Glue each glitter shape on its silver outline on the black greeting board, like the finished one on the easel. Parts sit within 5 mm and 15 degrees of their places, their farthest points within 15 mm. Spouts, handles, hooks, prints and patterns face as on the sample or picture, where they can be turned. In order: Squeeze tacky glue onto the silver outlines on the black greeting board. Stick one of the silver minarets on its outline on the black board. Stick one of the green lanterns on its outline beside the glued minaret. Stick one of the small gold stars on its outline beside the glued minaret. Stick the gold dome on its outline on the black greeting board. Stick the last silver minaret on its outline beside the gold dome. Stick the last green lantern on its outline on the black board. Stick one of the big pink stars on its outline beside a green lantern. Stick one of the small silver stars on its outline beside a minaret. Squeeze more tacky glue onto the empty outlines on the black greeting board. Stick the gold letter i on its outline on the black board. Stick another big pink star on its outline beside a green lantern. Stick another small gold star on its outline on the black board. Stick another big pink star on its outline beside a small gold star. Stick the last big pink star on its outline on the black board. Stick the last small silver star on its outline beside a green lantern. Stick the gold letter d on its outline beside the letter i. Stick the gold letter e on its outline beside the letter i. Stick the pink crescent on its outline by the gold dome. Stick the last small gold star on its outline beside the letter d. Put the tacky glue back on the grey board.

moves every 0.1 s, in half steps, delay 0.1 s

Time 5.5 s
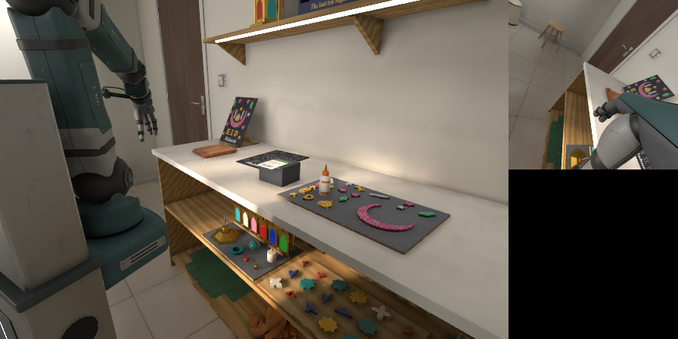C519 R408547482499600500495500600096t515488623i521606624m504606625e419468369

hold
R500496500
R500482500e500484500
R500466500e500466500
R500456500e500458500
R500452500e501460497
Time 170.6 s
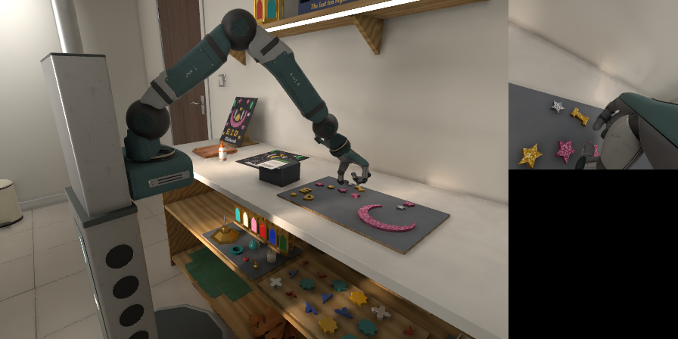C519 R581589455500600503600500504014t517527606i517567608m506543574e491472445

R504516479
hold
hold
hold
R500506500502502499500
R502512499
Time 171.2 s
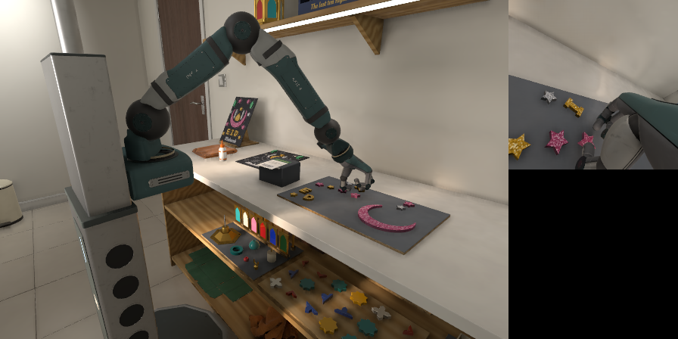C519 R582591451500600502600500502014t517527606i517567608m506543574e493475443

R502516499
R500516500
R500514500
R500508500
R500504500
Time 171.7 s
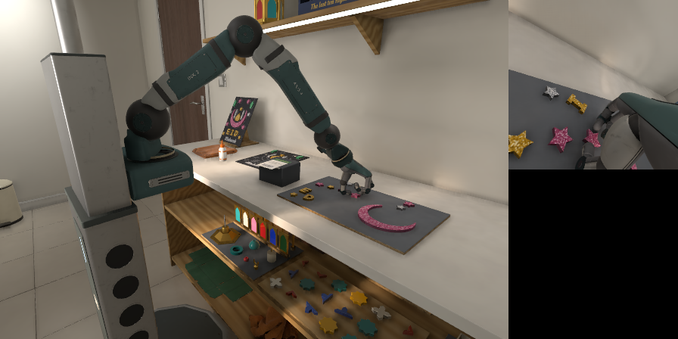C519 R582595451500600503600500501014t517527606i517567608m506543574e495477443

hold
hold
hold
Rt500505500i501495500
hold
Ri501495500
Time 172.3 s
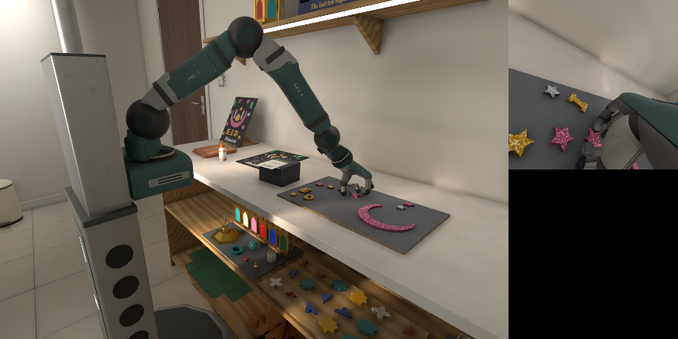C519 R582596451500600503600500501011t517529607i518565608m506543574e495477443

Ri500495500
Rt500501500i500495500
Rt500498500i500497500
Rt500499499i500499499
Rt500501498i500498498m500500497
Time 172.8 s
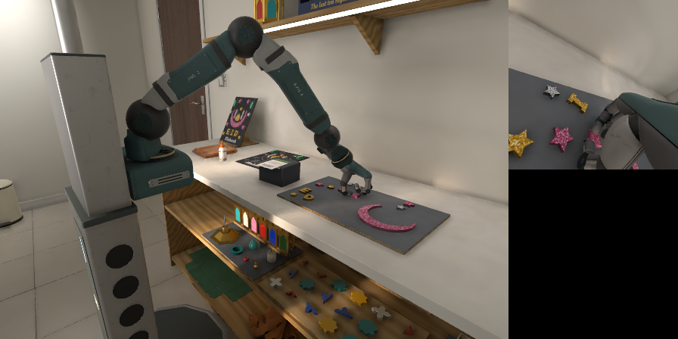C519 R582596451500600503600500501006t517530607i518560609m506543574e495477443

hold
Rt501504499i501497499m500500497
Rm500500497
Rm500500497
Rm500500497
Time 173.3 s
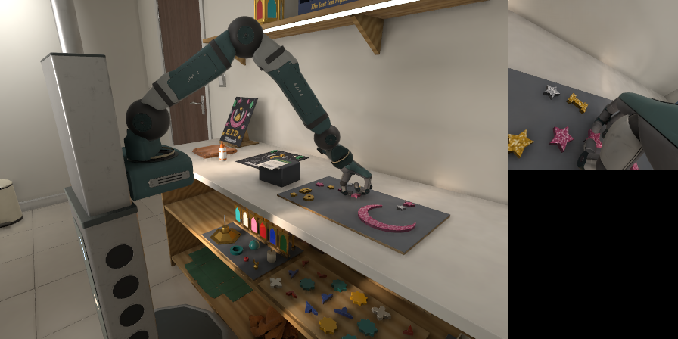C519 R582596451500600503600500501004t518532606i519560608m506543570e495477443

R499488505i500496498m500500497
R497464514500498500500
R491452540497490499500t499500500i500497499m500501499
R483462580496480500500
R477476609495472499500t499500499m500500501
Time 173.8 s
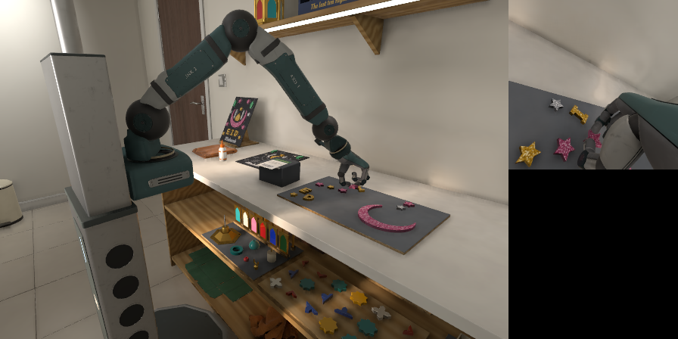C519 R581588458500600502600500507005t518532606i518560608m506544566e492473444

R476486619495470499500
R474492620495470499500
R474494620496472498500
R472494621496472498500
R471496624496470498500
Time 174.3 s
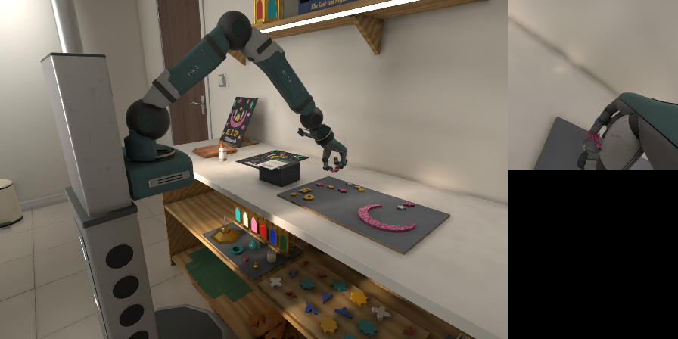C519 R574585489502600498594499534005t518532606i518559608m506543567e488471457

R473498623496470498500m500500501
R472498621496472498500
R470498622496472498500
R472500621496472498500
R472504621496474498500
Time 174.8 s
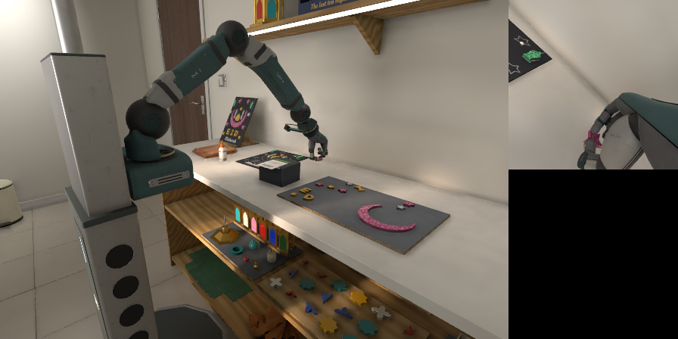C519 R567585522506600494581499559005t518532606i518559608m506543568e485474471

R470504622498474497500
R469504621498474497500
R471504620498474497500
R472508621498476497500
R471510620498476497500
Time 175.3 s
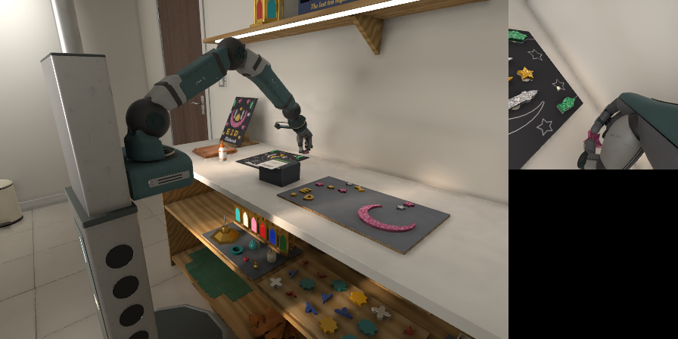C519 R560586554510599492564500577005t518532606i518559608m506543568e483483485

R472510610497478495500i501497498
R476512596498482497500t500502499m500501499
R483516573501486497500t500503499i501496498
R488524547501492497500m500501498
R492520526t499502499m500500499
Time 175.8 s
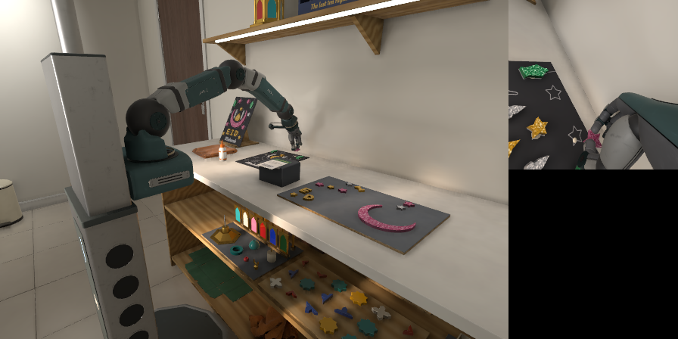C519 R555590579514599491550500586005t518532607i519559608m506544567e482499498

R496510509502498499500i500497499
Rm500499501
Rt500501499
hold
R500504500
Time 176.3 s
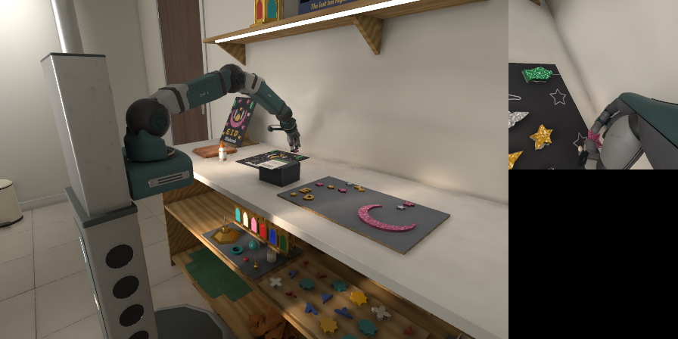C519 R554592581515599492549499587004t517532607i518560608m507544567e481502499

R500510500
R497514499498498501500
R497516499
R500514500500500500500
R502512499
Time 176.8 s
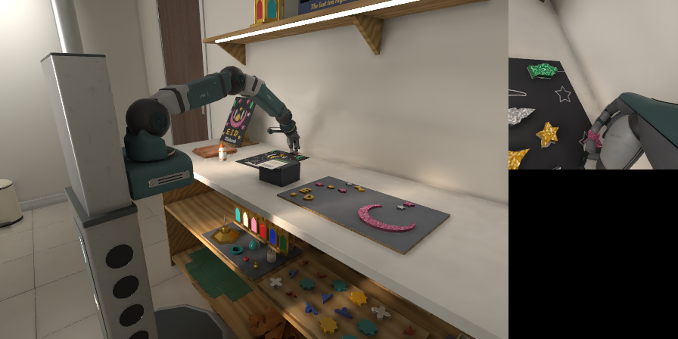C519 R553595581515598491549500587004t518532607i518559608m507543567e482504500

R500508500
R500506500
hold
Ri501496498
Rt500502499
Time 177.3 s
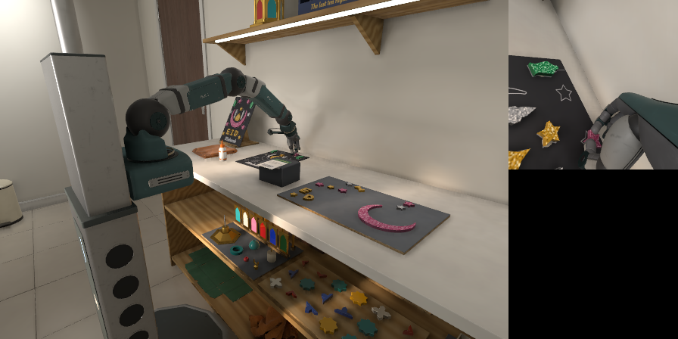C519 R554596581515598492549500587004t517532606i518560608m507543567e482505500

R500500500
Rm500501499
hold
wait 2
Rt500501499i500498499
Rt500499500i500501500
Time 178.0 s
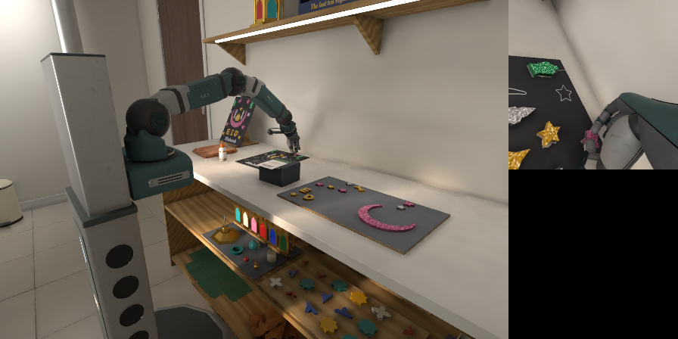C519 R554596581515598491549500587004t517532607i518559608m506544566e482505500

Rt500497500i500503500
Rt500495501i500505500
Rt500497500i499505500m500500501
Rt500499500m500499504
Rm500500505
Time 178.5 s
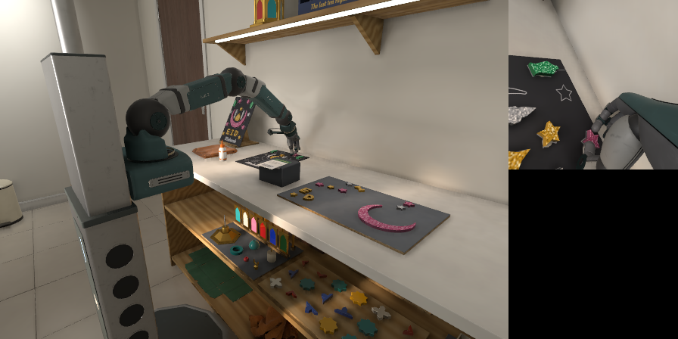C519 R554596581515598491549500587011t517528607i518564608m506544566e482505500

Rm500500505
Rm500500504
hold
hold
R503476489500502500500t500498500i500502500m500500501
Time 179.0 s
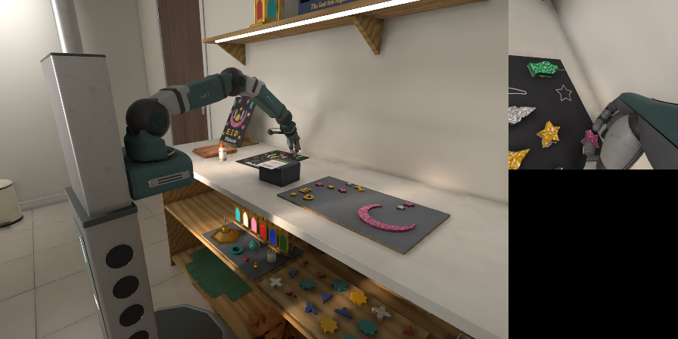C519 R554596581515598491549500587011t517529607i517565608m507544573e482505500

R507456473500504500500
R518456436500510500500
R529468401501516502500
R536478385501520502500
R538486380501520502500
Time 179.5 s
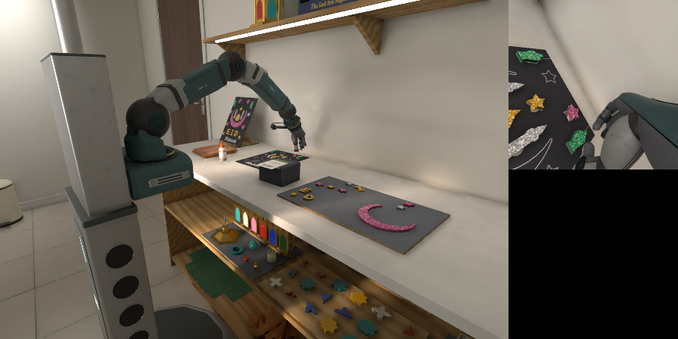C519 R558587565514599491557499582013t517527607i517567608m506544574e482492493

R538492377499520503500
R538494377499522503500
R541496378501522502500
R540498376501522502500
R538500377501522502500
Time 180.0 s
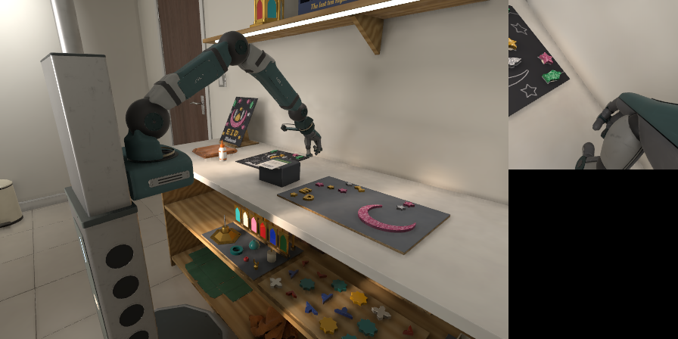C519 R568585532510599490572499569013t517527607i517567608m506544574e485480478

R539502379501522502500
R538504377501524502500
R539504374501524502500
R539506374500524500500
R538508380500522500500
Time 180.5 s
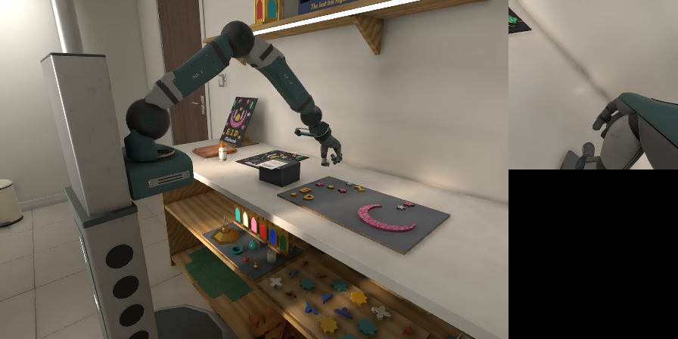C519 R578586499507599489586500551013t517527607i517567608m506544574e489476464

R533510392501520502500
R527514409501518502500
R520522437500512500500
R512526462500506500500
R505516481
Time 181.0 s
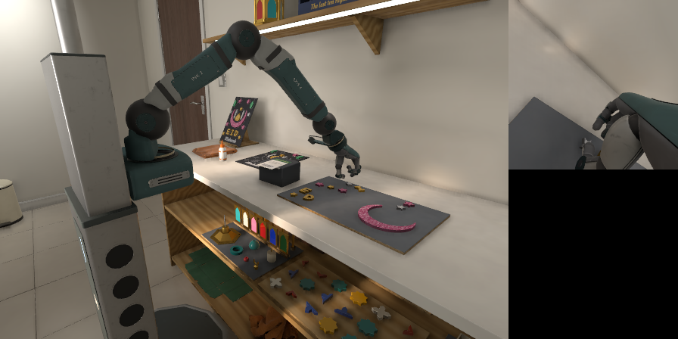C519 R585590476504599489593500537013t517527607i517567608m506544574e494477454

hold
hold
R502500499500500500500
hold
R500504500502502499500
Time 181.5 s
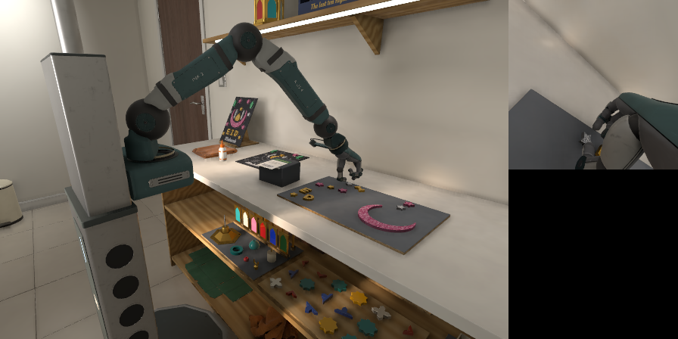C519 R586592475504599489593500536013t518527607i517567608m506544574e495479453

R500510500503504501500
R502514499
R502514499
R500512500
R500510500
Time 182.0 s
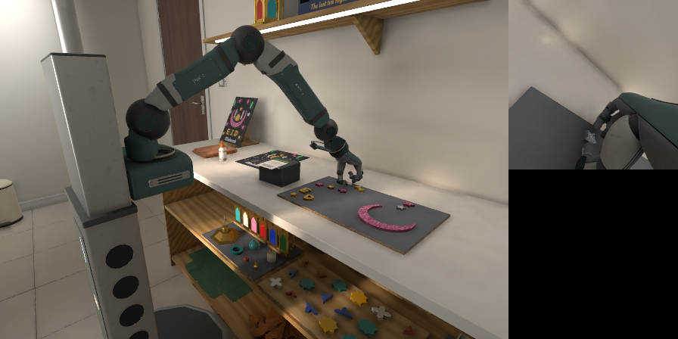C519 R586595475503599490594500534013t518527607i517567608m506544574e496480454

hold
hold
hold
Rt500505500i500494500
hold
hold
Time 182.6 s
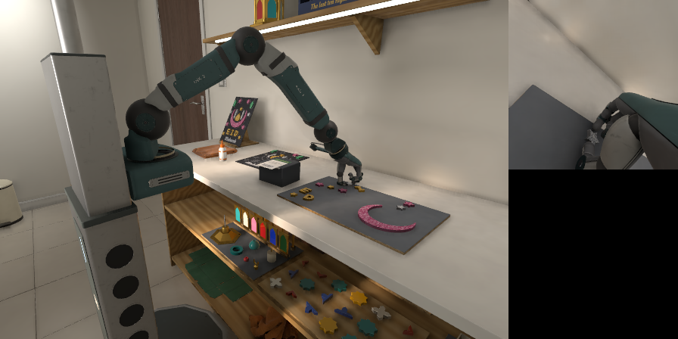C519 R586596475504599490594500534010t517529607i517565608m507544574e497481454

Ri501494500
Rt500501500i501494500
Rt500497500i501494500
Rt500498499i500499499
Rt500502499i500498498m500500499
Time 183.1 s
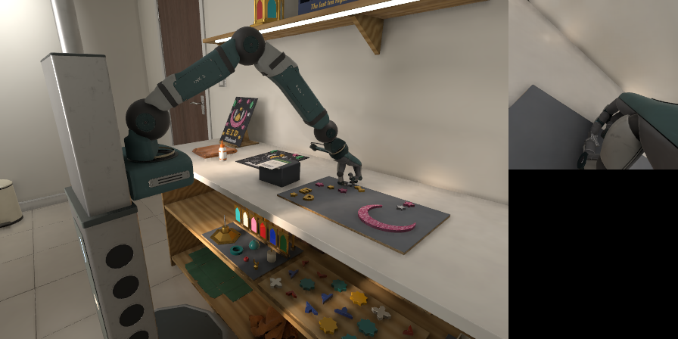C519 R586596475504599490594500534005t517530607i519557609m507544574e497481454

Rt500504498m500500497
Rt500503499
Ri500497499m500500497
Rm500500497
hold
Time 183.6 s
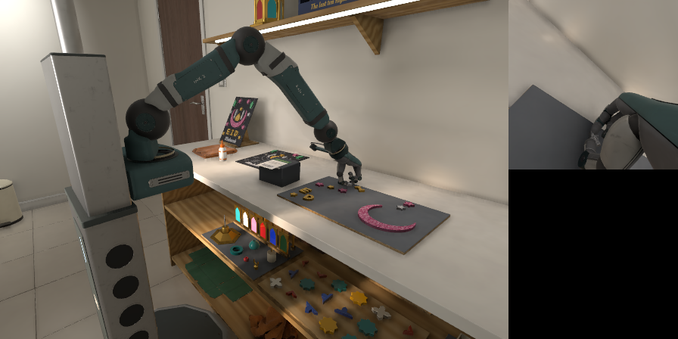C519 R586596475504599490594500534003t518532606i518557608m507544570e497481454

hold
R493476509
R486452523502496499500
R467454557502490499500
R448470589503486501500
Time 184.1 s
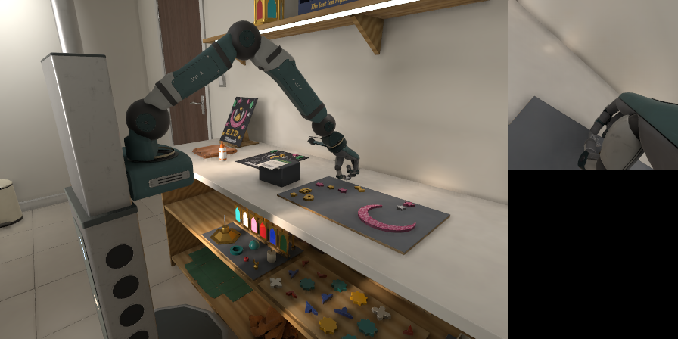C519 R584589478505599490593499536003t518532606i518557608m507544569e494477454

R441482605501482502500
R439488609501480502500
R437494610503480501500
R437496610503482501500i501497498m500500499
R437496610502480503500
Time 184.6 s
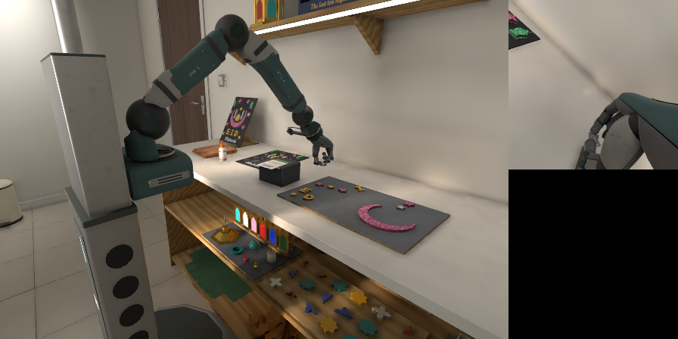C519 R567585507505600493585499552003t518532606i518557608m507544569e485471465

R436496611501480502500i501496498m500500498
R436498611503480501500t500502499m500500498
R436498611503480501500m500501498
R436500611504482502500m500501498
R436502611502482503500
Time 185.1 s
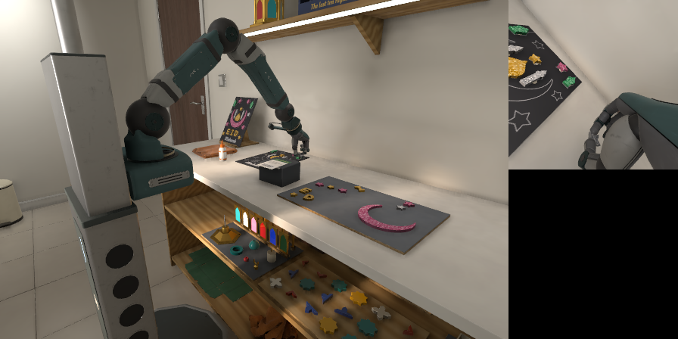C519 R551584536505600495574499567003t518533606i519557608m507544566e478471476

R436504611501480502500
R436504611503482501500
R434504609503482501500
R434506609501482502500
R434508609501484502500
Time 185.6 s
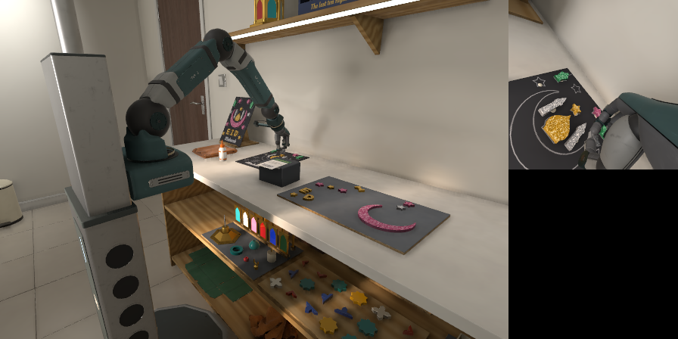C519 R534586566504600497561499579003t518533606i519557608m507545565e473476489

R436510608503484501500
R442512595503486501500
R453514577501490502500
R466520553501494502500
R480524533503496501500t500500499i500497498
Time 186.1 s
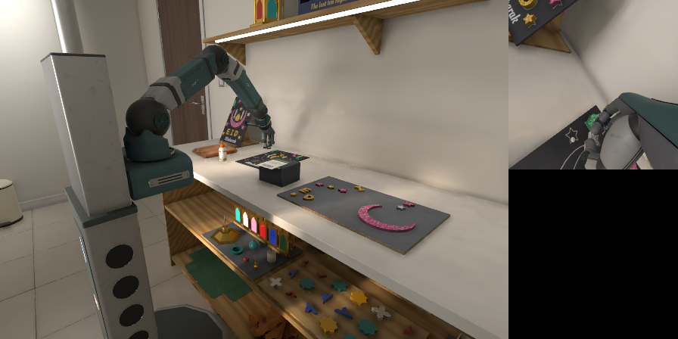C519 R519589590503600498550500586003t518533606i519557608m507545565e467487502

R489516516m500499501
Rm500499502
hold
Rm500500502
hold
R500506500
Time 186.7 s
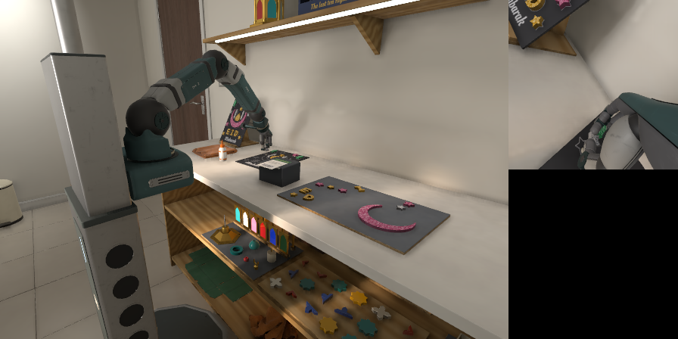C519 R517592593503600499549499587003t518532606i518557608m507544567e467490504

R499512498498500501500
R499516498
R499516498
R499514498
R502510499
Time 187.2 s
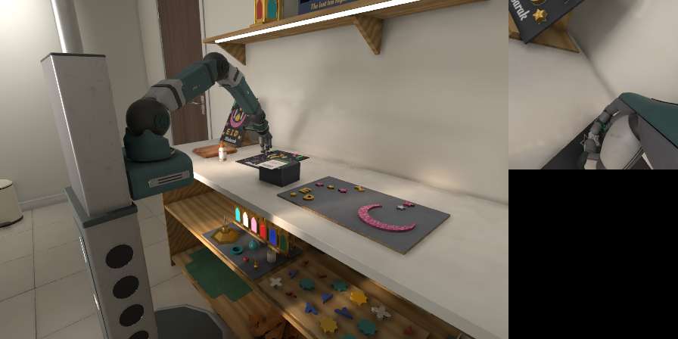C519 R517595593502600499549500587003t518532606i518557608m507544567e467492505

hold
R500500500
hold
hold
Ri500499500
Ri500499500
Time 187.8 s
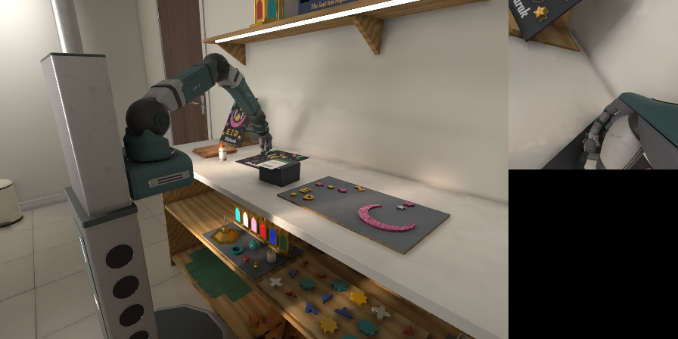C519 R517596593502600499549500587003t518532606i518557608m507544567e467493505

Rt500498500i500502500
Rt500495501i500504499
hold
Rt500499500i499506500m500500502
Rm500500504
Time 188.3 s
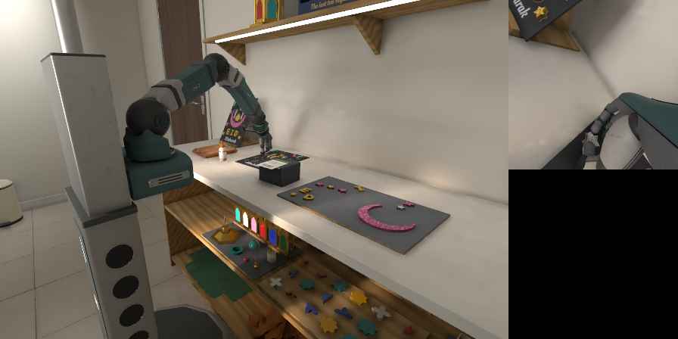C519 R517596593502600499549500587010t518528607i518561607m507544568e467493505

Rm500500505
Rt500501500
Rm499500503
hold
hold
R505478485498502501500m500500501
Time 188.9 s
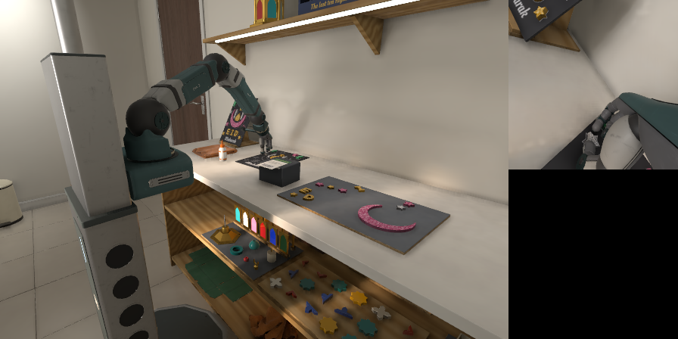C519 R517596593502600499549500587010t518529606i518565608m506544574e467493505

R513456467498508504500
R525452436496518509500
R537460406493526516500
R545464392491532517500
R546468389492534518500
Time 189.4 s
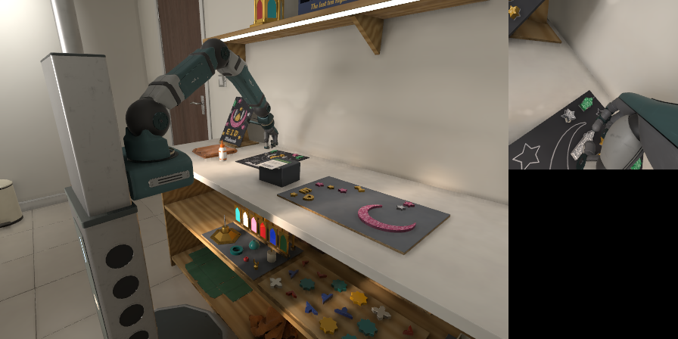C519 R523586577493600495562508578010t518529606i517565608m506544574e468482498

R548472385492536518500
R551476386492536518500
R555478386492538518500
R557480385492538518500
R559480384492540518500
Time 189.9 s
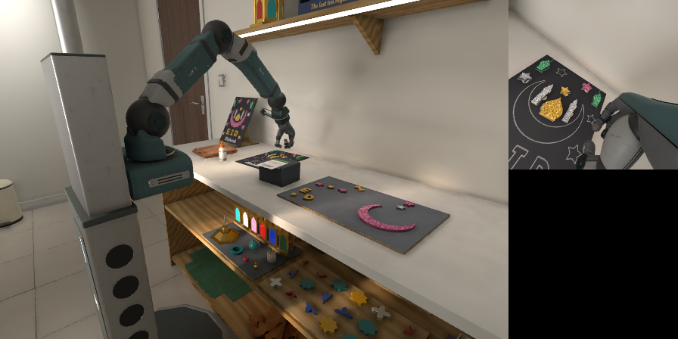C519 R535579547475597495582524552010t518529606i517565608m506544574e473471483

R560482383492542518500
R561486384494542517500
R562488386494542517500
R565490387494542517500
R568492387494544517500
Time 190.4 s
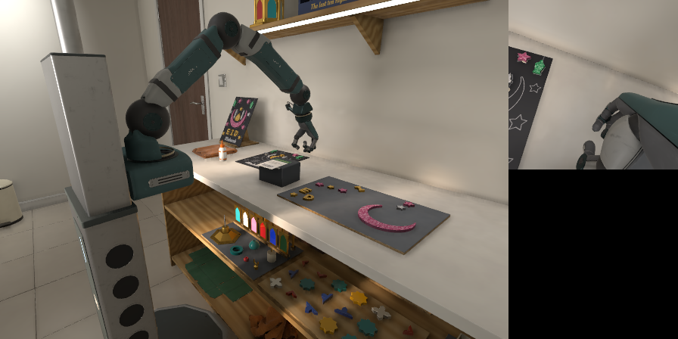C519 R550574516459591504590540515010t518529606i517565608m506544574e480469470

R571492388496544516500
R569494389496542516500
R567496390496540516500
R568496395498538515500
R560498409498534513500
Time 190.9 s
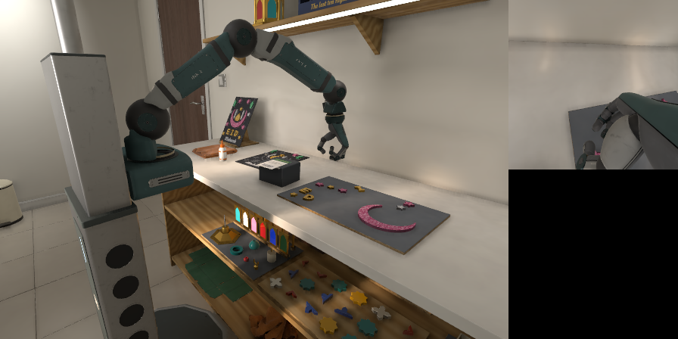C519 R568572487449584519581554478010t518529606i517565608m506544574e491476459

R550504424499528510500
R536512446498520508500
R523518465499514505500
R510514482
hold
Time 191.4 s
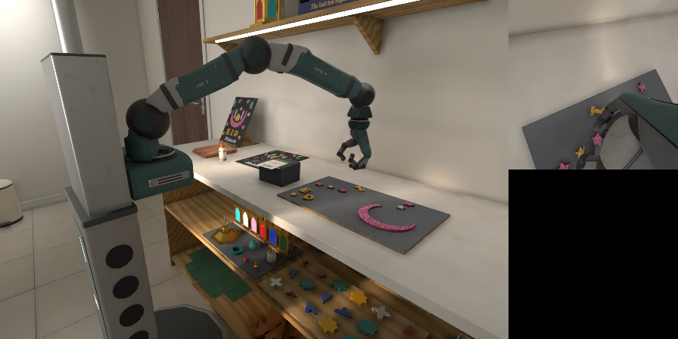C519 R579575471447580529570560461010t518529606i517565608m506544574e501487451

hold
R501500502
hold
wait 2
Rt500495505i499508504m500501504
Rt500477515i497529509m499512523
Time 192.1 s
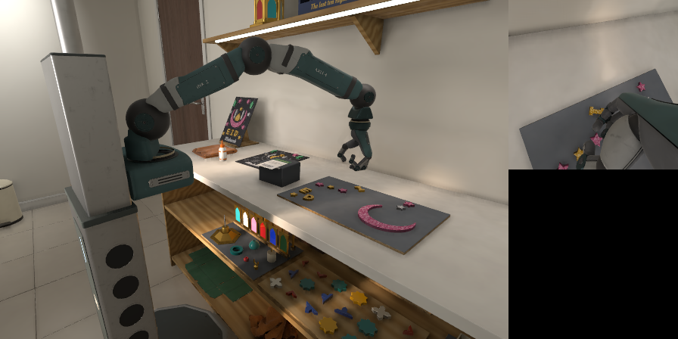C519 R579575471448580529570560461010t518529606i517565608m506544574e501488451

Rt499453512i500547506m498546540
Rt496443498i504552497m498577531
Rt495457489i505537491m499576511
Rt497477487i503520491
Rt501492492i502508495
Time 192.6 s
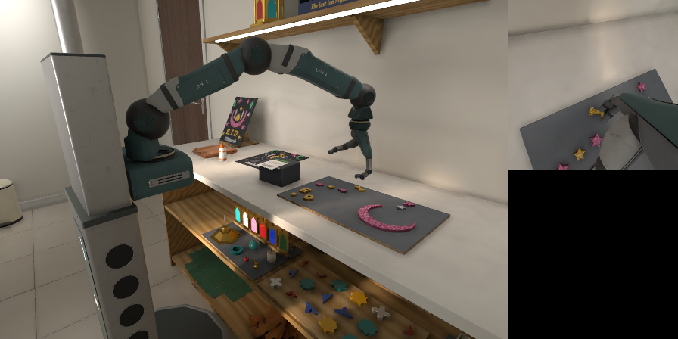C519 R579575471448580529570560461096t515473615i519622612m504611615e501488451

Rt502496495
Ri503493507m500494508
Ri503493507m500494508
Ri502493507m500494508
Rm500491507
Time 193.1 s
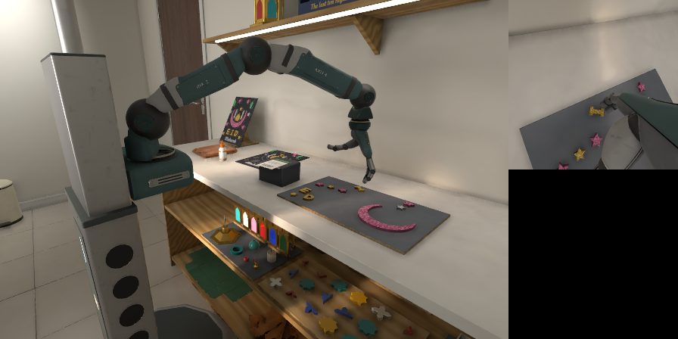C519 R579575471448580529570560461096t515464606i523625612m504626614e501488451

Ri500500501m500489507
Ri500503500m500488507
Ri501503499m500491504
Ri501504497m500495502
hold
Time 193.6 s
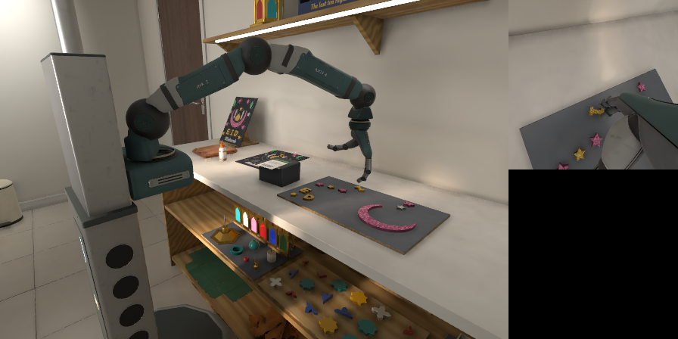C519 R579575471448580529570560461096t515464606i523625614m504612624e501488451

Ri500503498
hold
hold
hold
R497506499500498500500
R497514499500496500500
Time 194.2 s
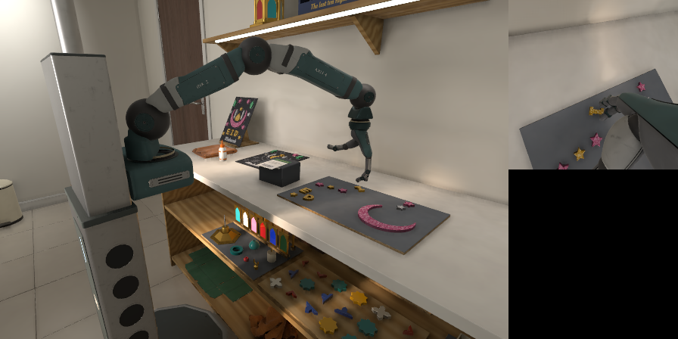C519 R579575471448580529570560461096t515464606i524628612m504610625e501488451

R496518498500496500500
R496520498500496500500
R496520498500496500500
R497520499
R499518498500498500500
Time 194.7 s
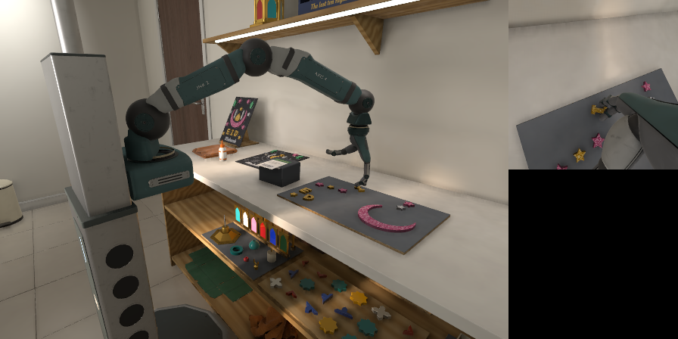C519 R578580470446580527571560464096t515464606i524628612m504610625e502489451

R500512500
R500506500
R500502500500498500500
R498500497500488500500
R497500490500476500500
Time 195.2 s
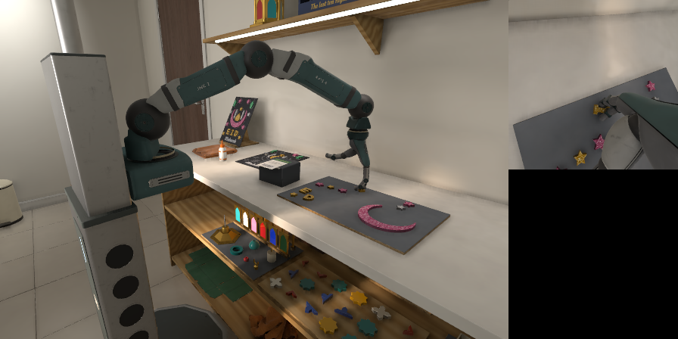C519 R578583470446580526572560465096t515464606i524628612m504610625e502490451

R495500484500464500500
R495500480500452500500
R496498477500444500500
R497498476500440500500
R502500476500440500500
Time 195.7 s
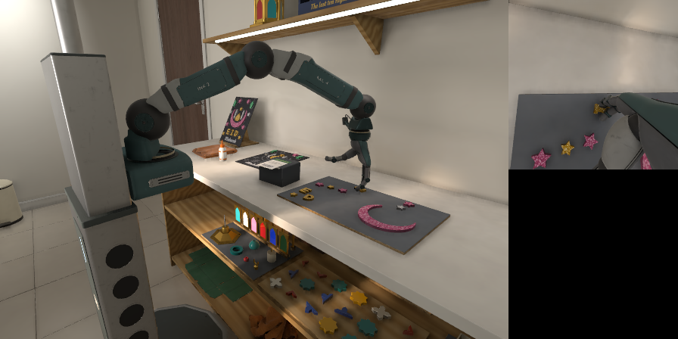C519 R576583465440580504580560494096t515464606i524628612m504610625e503490449

R505500476500440500500
R506500475500440500500
R509500476500440500500
R511500479500440500500
R514500480500438500500
